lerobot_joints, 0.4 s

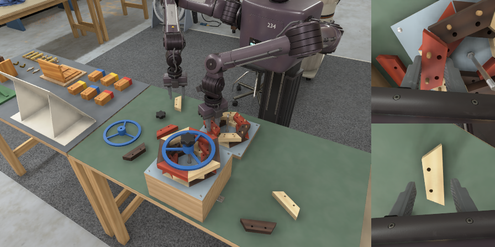R joints 117 56 -131 117 -67 5 100, 417 -265 55, 0 0 -100, -73 69 0, 52. L joints 112 12 -121 94 -63 19 -114, 482 34 79, 0 1 -100, -97 26 0, 32. Torso joints 711. Base. Camera 1103 593 822, -49 -58 -65, -73 68 -5
{"right_j1.pos": 117.0, "right_j2.pos": 55.7, "right_j3.pos": -130.9, "right_j4.pos": 116.8, "right_j5.pos": -67.3, "right_j6.pos": 5.3, "right_j7.pos": 100.3, "right_grip.pos": 47, "left_j1.pos": 111.7, "left_j2.pos": 11.7, "left_j3.pos": -120.8, "left_j4.pos": 93.6, "left_j5.pos": -62.9, "left_j6.pos": 19.3, "left_j7.pos": -114.2, "left_grip.pos": 29, "t1.pos": 711.1, "forward.pos": 0.0, "left.pos": 0.0, "turn_left.pos": 0.0}

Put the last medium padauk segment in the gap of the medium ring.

{"right_j1.pos": 116.9, "right_j2.pos": 55.3, "right_j3.pos": -130.6, "right_j4.pos": 116.8, "right_j5.pos": -67.3, "right_j6.pos": 5.4, "right_j7.pos": 100.7, "right_grip.pos": 47, "left_j1.pos": 111.8, "left_j2.pos": 12.1, "left_j3.pos": -121.0, "left_j4.pos": 93.8, "left_j5.pos": -62.9, "left_j6.pos": 19.2, "left_j7.pos": -114.4, "left_grip.pos": 0, "t1.pos": 711.1, "forward.pos": 0.0, "left.pos": 0.0, "turn_left.pos": 0.0}
